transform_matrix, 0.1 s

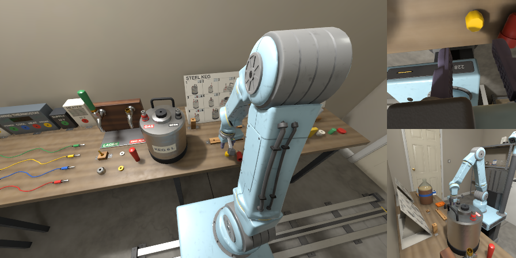R 373 -48 95, 0 -1 -100, 8 -100 1, 41. Camera 18 169 633, 67 -13 -73, -19 -98 0
matrix: 0.997 0.082 -0.004 0.373 0.082 -0.997 -0.006 -0.048 -0.005 0.006 -1.000 0.095; gripper: 0.041

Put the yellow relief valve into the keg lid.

matrix: 0.986 0.169 -0.004 0.367 0.169 -0.986 -0.006 -0.059 -0.005 0.006 -1.000 0.065
